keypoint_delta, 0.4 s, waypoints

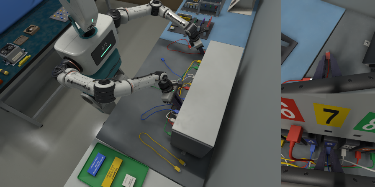R 127 907 443, 44 87 -23, -47 0 -88, 16. L 345 947 909, 45 89 8, 17 0 -98, 16. Base. Camera 968, -11 85 52, 99 13 0

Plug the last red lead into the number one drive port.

R501500500507500512494500488 L495464499496500513503500482 B500500500
